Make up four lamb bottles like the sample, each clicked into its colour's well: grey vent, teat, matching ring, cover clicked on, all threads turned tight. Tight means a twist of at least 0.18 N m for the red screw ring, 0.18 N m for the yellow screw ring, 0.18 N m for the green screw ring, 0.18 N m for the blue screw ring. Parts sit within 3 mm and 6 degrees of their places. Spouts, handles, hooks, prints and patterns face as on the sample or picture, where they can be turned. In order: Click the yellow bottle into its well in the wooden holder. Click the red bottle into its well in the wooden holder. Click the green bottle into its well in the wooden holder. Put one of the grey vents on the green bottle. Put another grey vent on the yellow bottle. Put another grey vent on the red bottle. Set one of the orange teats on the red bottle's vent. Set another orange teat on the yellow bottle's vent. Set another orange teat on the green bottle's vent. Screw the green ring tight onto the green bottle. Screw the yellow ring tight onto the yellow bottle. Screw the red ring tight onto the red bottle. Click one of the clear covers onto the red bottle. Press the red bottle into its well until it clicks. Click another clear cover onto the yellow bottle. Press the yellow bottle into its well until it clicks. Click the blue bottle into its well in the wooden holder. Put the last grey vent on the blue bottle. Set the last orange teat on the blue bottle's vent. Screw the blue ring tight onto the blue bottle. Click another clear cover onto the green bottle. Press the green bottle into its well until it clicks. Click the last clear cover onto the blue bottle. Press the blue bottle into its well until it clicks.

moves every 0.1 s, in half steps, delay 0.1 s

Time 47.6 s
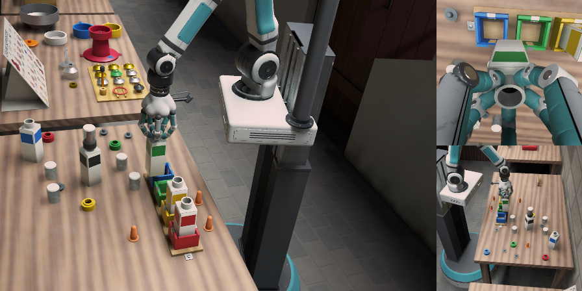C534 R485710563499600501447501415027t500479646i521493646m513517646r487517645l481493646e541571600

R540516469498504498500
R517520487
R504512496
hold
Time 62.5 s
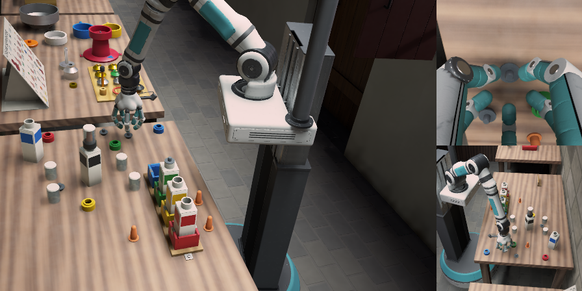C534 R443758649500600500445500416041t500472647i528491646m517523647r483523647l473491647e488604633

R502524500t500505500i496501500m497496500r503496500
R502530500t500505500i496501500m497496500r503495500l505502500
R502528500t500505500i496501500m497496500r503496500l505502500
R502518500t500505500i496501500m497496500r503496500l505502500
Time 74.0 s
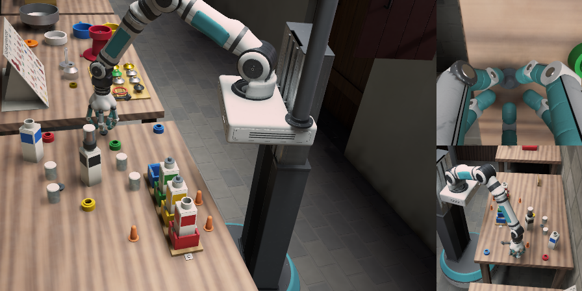C534 R418763651500600500445500416032t500477647i523492647m514519647r485521646l477492647e478620633

R502506500t500505500i495502500m497496500r503496500l505502500
R502500500t500505500i495502500m497496500r503497500l505502500
Rt500505500i495501500m497496500r503496500l505502500
Rt500505500i495502500m497496500r503496500l505502500
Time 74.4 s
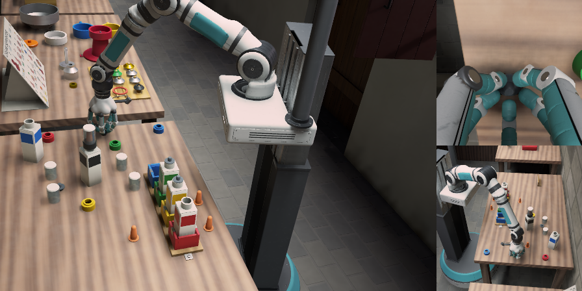C534 R418765651500600500445500416020t500484647i517495647m510514647r488516646l484495647e477621633

R500500500t500505500i495502500m497496500r503496500l505502500
R500502500t500505500i495502500m497495500r503496500l506502500
R502502500t500506500i494502500m497495500r503496500l506502500
Rt500501499i494502499m499499499r503496500l501500499
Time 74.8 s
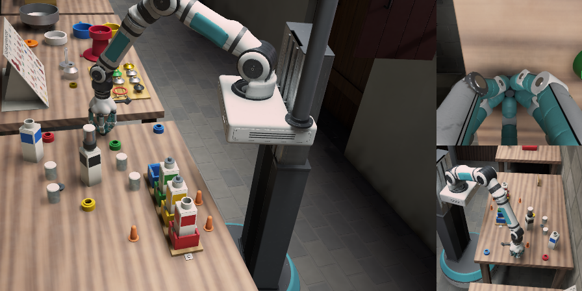C534 R418765651500600500445500416011t500488647i513496647m508511648r491512647l488496648e477621633

Rt500503498i497501498m498497498r501499499l504501498
Rt500506496i493502495m495493495r504495496l509502495
R502498500m494492495r504494496l510503495
R502488500i493502496
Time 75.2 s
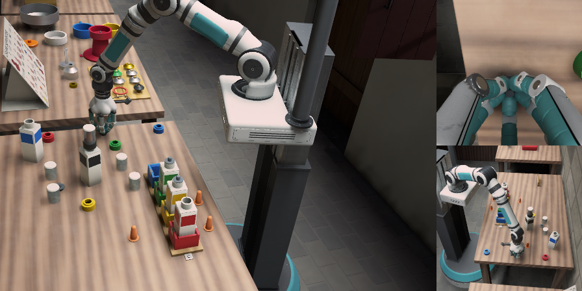C534 R418765651500600500445500416009t500489647i512497647m508511647r492511647l489497647e477621633

R502474498
R507460489
R516456475
R526460448
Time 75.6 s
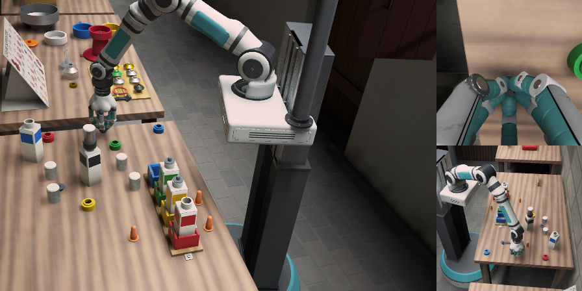C534 R420758648500600500445500416009t500489647i512497647m508511647r492511647l489497647e480615631

R537468423
R545470405
R551468396
R553466394
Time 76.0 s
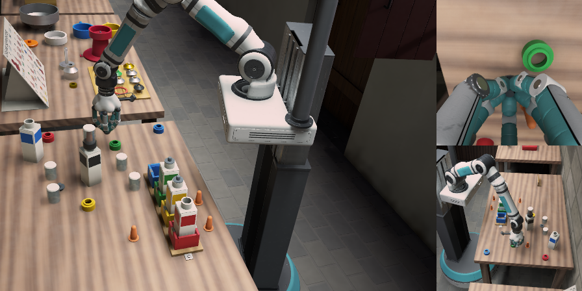C534 R427752631500600500445500416009t500489647i512497647m508511647r492511647l489497647e485604620

R553466394
R553468394
R551468394
R551468394
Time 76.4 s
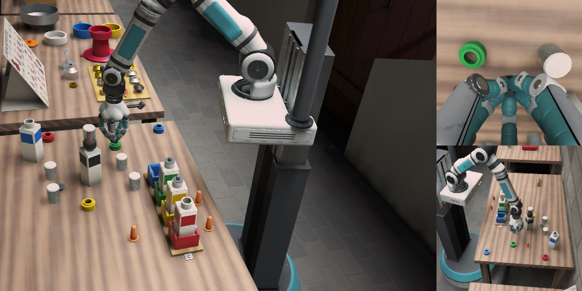C534 R440744605499600501445500417009t500489647i512497647m508511647r492511647l489497647e493594607

R553468394
R553466394
R551466394
R551468394
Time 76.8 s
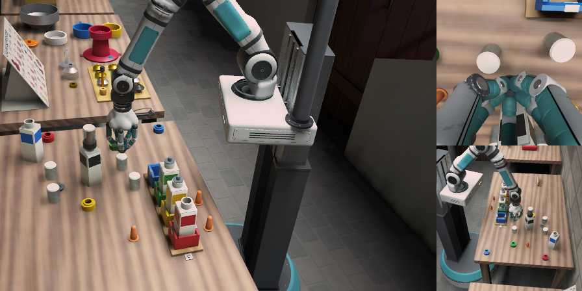C534 R450738584499600501445500416009t500489647i512497647m508511647r492511647l489497647e502587595

R553468394
R553466396
R555466398
R561466399
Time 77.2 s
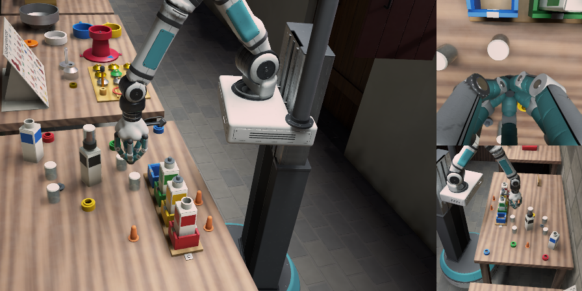C534 R463730558499600501445500417009t500489647i512497647m508511647r492511647l489497647e513583585

R567466403
R574466408
R578466414i493501496m496492496r504495496
R584466418
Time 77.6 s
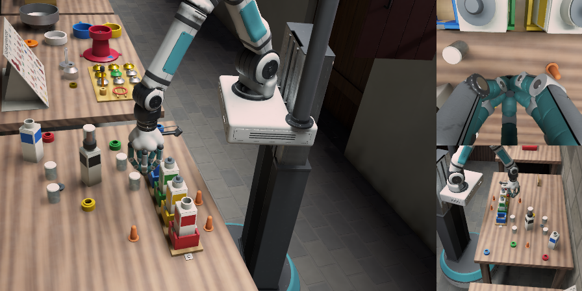C534 R477724539499600501445500416009t500489647i512497647m508511647r492511647l489497647e524580580

R589468421
R589468423
R587470428
R574478437
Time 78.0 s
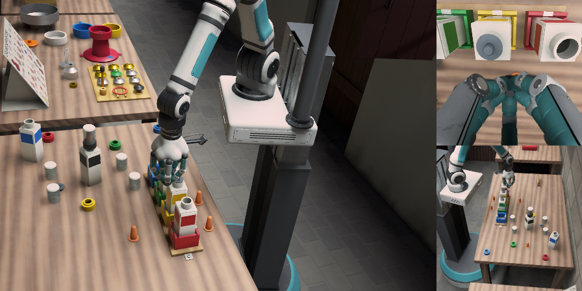C534 R496717522499600501445500416009t500489647i512496647m508510647r492511646l489497647e534577577

R559490450
R536506469
R515516489
R504512498
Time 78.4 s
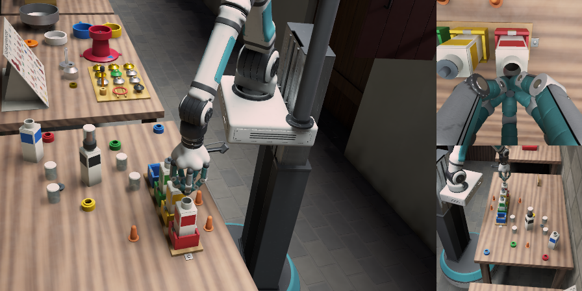C534 R507717513499600501445500416009t500489647i512496647m508510647r492511646l489497647e537579573

hold
hold
hold
Rm494493496
hold
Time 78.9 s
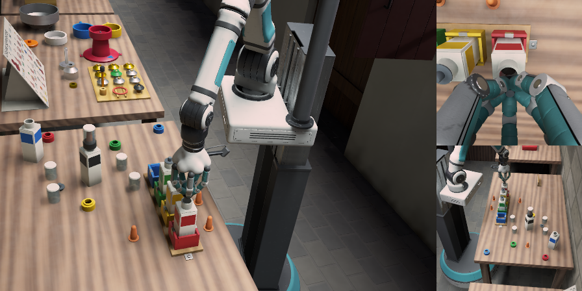C534 R507718512500600500445500416009t500489647i512496647m508510647r492511646l489497647e537579573

R498498502
hold
hold
hold
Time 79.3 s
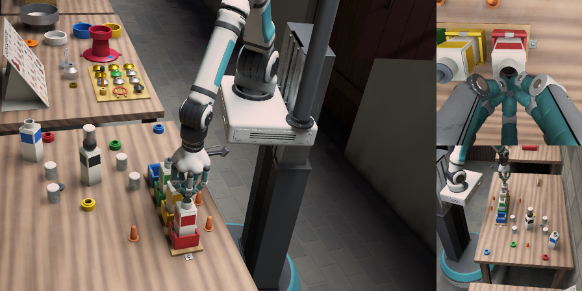C534 R507718512500600500445500416009t500489647i512496647m508511648r492511646l489497647e536579573

R502508506
R502516506
R502522504
R502522504
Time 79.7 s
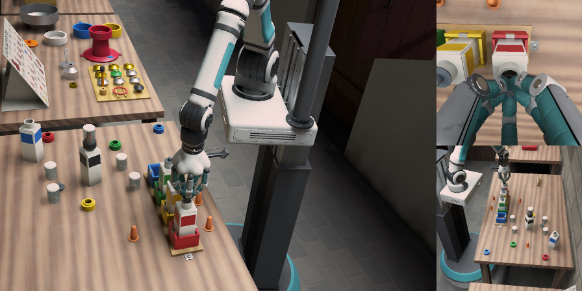C534 R507721513500600500445500416009t500489647i512496647m508511648r492511646l489497647e536580571

R502518504
R500514502
R500508502
hold
